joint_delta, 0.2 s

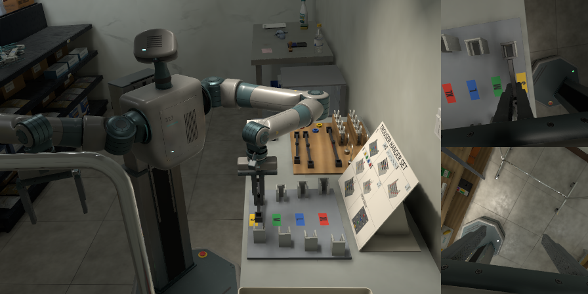R joints 60 124 -42 128 -63 97 -135, 220 -567 283, 0 0 -100, -54 -84 0, 128. L joints 89 18 -86 115 91 -93 45, 482 0 110, 0 0 -100, -79 -61 0, 9. Torso joints 689. Base. Camera 1255 -946 974, -62 63 -47, 74 67 -8

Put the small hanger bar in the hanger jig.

R500500499499500500499500 L497499498500495502501491 B500500500
